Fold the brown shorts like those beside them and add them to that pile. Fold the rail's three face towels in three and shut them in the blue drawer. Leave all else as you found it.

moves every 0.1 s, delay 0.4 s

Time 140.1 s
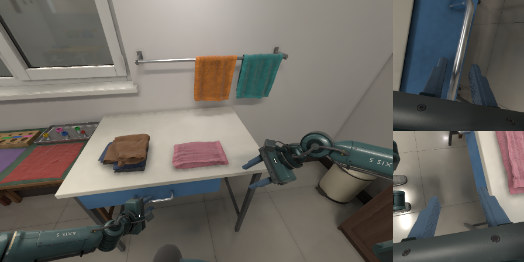C536 R541610330440579512485474596056e628553273 L453663337526560576510577436033e389581265

L499503505
L499504505
hold
hold
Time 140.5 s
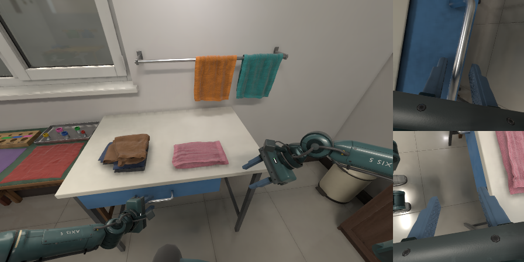C536 R541610330440579512485474596056e628553273 L452664338526560576510577437033e390582266

hold
L500500500500500501467
hold
hold
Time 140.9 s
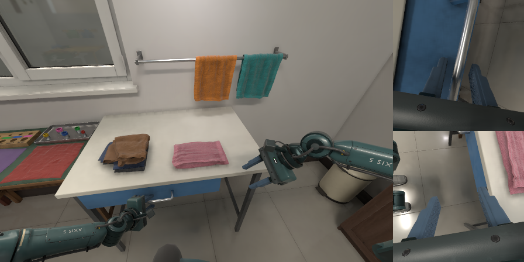C536 R541610330440579512485474596056e628553273 L452666340526560576510577437033e391582266

hold
hold
hold
hold
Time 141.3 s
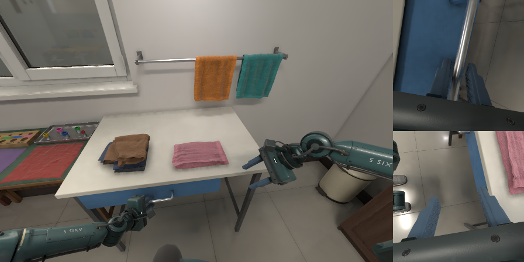C536 R541610330440579512485474596056e628553273 L452666340525560576509577437018e391582266

hold
L501502494499501500500
L502502489498501499500
R500500500 L503502481496501499500e495495498
L505502473495501499500e493494497
L505502471495501499500
L505502472494501499500
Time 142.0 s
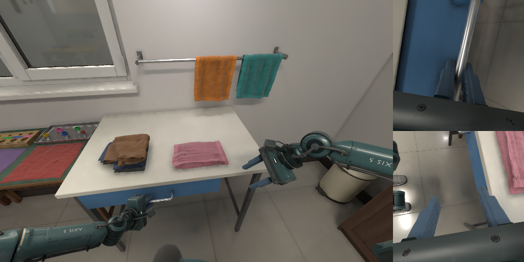C536 R541611330440579512485474596056e628553273 L452665340525559576510577437012e391582266

L505502471492501499500
L505502471491501498500
L505502471490501498500
L505502471490501498500
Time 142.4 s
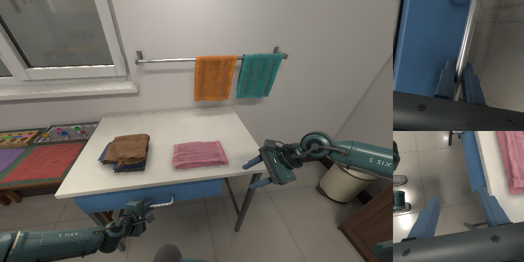C536 R541610330440579512485474596056e628553272 L453665332526563573511574433012e389580264

L505502470490501498500e495490501
L505502470490501498500
L505502471490501498500
L505502470490501498500
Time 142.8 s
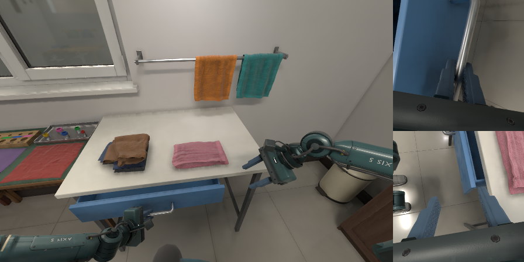C536 R541610330440579512485474596056e628553272 L454665325527569567512567427012e387578264

L505502470490501498500
L505503470491501498500
L505503470491501498500
L505503469491501498500
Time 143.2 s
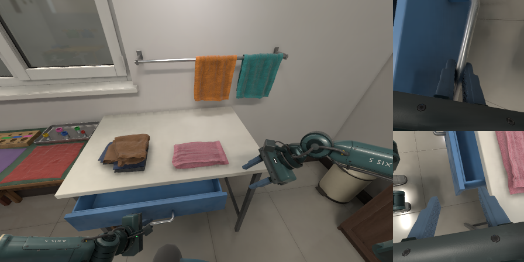C536 R541611330440579512485474596056e628553272 L456666316528576559513557419012e385575265

L505503470491501498500e498495501
L505503470491501498500
L505503472491501499500
L505503474492501499500
